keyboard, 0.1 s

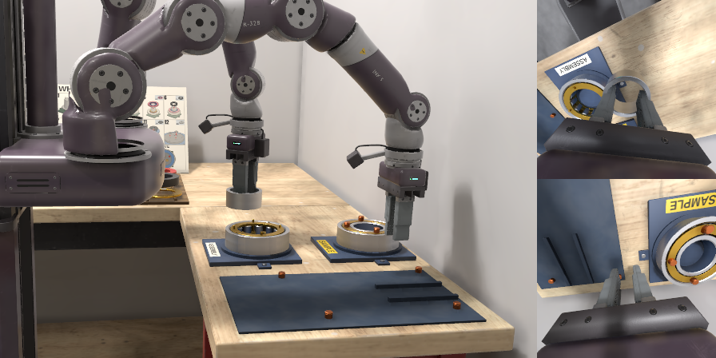R 247 313 1144, 0 100 1, -25 -1 97, 24. L -39 288 1323, 0 100 1, 36 0 93, 38. Base. Camera 390, 1 19 98, 100 -4 0

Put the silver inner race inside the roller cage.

R> d11 f11 s4 e1 L> d7 s22 z9
